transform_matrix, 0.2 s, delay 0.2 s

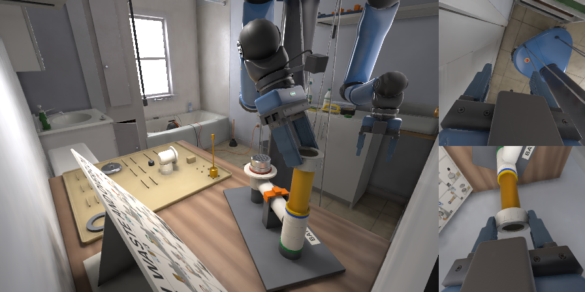R 578 -202 1104, 38 35 -86, -68 73 0, 56. L 308 154 971, 12 -3 -99, -64 -77 -5, 70. Base. Camera 925 -356 1268, -92 0 -39, 0 100 -1
right matrix: -0.627 -0.682 0.378 0.578 -0.584 0.732 0.351 -0.202 -0.516 -0.001 -0.857 1.104; gripper: 0.056
left matrix: 0.760 -0.639 0.115 0.308 -0.641 -0.767 -0.027 0.154 0.106 -0.053 -0.993 0.971; gripper: 0.070
base: 0.000 0.000 0.000

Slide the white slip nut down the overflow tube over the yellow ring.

right matrix: -0.627 -0.681 0.379 0.579 -0.585 0.732 0.349 -0.201 -0.515 -0.003 -0.857 1.077; gripper: 0.047
left matrix: 0.760 -0.640 0.115 0.308 -0.641 -0.767 -0.027 0.155 0.106 -0.053 -0.993 0.970
